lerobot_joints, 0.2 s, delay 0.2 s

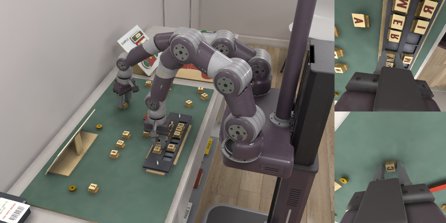R joints -5 61 15 46 0 51 29, 637 -140 35, 12 1 -99, -40 -92 -6, 39. L joints -15 20 35 104 9 21 -84, 386 92 44, 0 -6 -100, -100 1 0, 23. Torso joints 690. Base. Camera 21 1082 991, 25 -76 -60, -95 -30 -2
{"right_j1.pos": -4.9, "right_j2.pos": 61.5, "right_j3.pos": 14.6, "right_j4.pos": 46.2, "right_j5.pos": -0.2, "right_j6.pos": 50.8, "right_j7.pos": 28.7, "right_grip.pos": 41, "left_j1.pos": -14.5, "left_j2.pos": 19.7, "left_j3.pos": 34.6, "left_j4.pos": 104.1, "left_j5.pos": 9.2, "left_j6.pos": 20.9, "left_j7.pos": -84.4, "left_grip.pos": 24, "t1.pos": 690.1, "forward.pos": 0.0, "left.pos": 0.0, "turn_left.pos": 0.0}

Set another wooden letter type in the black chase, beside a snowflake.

{"right_j1.pos": -4.9, "right_j2.pos": 61.6, "right_j3.pos": 14.7, "right_j4.pos": 46.2, "right_j5.pos": -0.2, "right_j6.pos": 50.5, "right_j7.pos": 28.7, "right_grip.pos": 41, "left_j1.pos": -14.3, "left_j2.pos": 19.9, "left_j3.pos": 34.7, "left_j4.pos": 104.0, "left_j5.pos": 9.4, "left_j6.pos": 20.6, "left_j7.pos": -84.4, "left_grip.pos": 21, "t1.pos": 690.0, "forward.pos": 0.1, "left.pos": 0.0, "turn_left.pos": 0.0}
